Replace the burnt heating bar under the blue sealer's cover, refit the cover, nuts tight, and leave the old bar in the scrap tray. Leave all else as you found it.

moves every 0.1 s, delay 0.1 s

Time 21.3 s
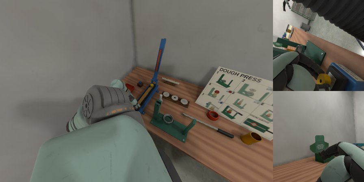C548 R624612185539547579588457482081t513490603i518589604m503590605e522605121 L490639341521596521428500569019t514477604i518445606m504445605e423603294 E568546

L500500500t500501500i500499500m500499500
hold
Lt500500499i499499500m500499499
L499500500500502500500t500501500i500499500m500498500
L496499495500512500500t500503500i500496500m500496500e497496507
L490497492500520500500m500496500e492490512
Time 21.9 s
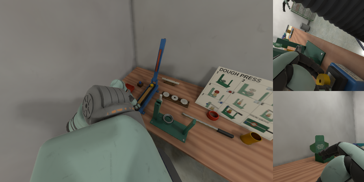C548 R624612185539547579588457482081t513490603i518589604m503590605e522606121 L490639341521596521429500570024t514479605i518443606m504442606e423603294 E568546

L481497497500515500500t500502500m500498500e490487507
L479498506t499500500i500500499
L505499518t499500500m500501500
L534499525i500501500
L539500511m499507499
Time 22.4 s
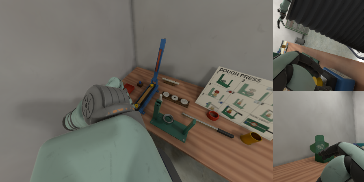C548 R624612185539547580588457482081t513490603i518589604m503590605e522606122 L486638343525595516444501583032t513481605i518440605m505434606e421599301 E568546

L528501490m499509498e511511500
L499500476m499502500e495503475
L471498474m499500500e483492464
L462498490m500499500e483487476
L470498510t506492500e490489497
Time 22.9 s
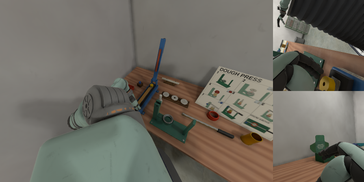C548 R624612184539547579589457482081t513490603i518589604m503590605e521605121 L488638337524596517444500583032t510485605i518440606m503441605e419599295 E568546

L503499526t502497500e506500525
L534500530t500499500e519509540
L539500512e519512525
L528501490500500501500m499506499e511511501
L504500479500503500500m500502500
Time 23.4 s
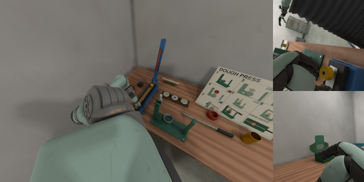C548 R624612185539547579588457482081t513490603i518589604m503590605e522606122 L494638346525596516444500583030t513481605i518438606m504439605e424601307 E568546

L486499481500508499500
L483499495500518499500m500499500
L487501508500526500500i500504500m500503500
L494500509500519500500t504495500i500506500m500505500
L499499504i500506500
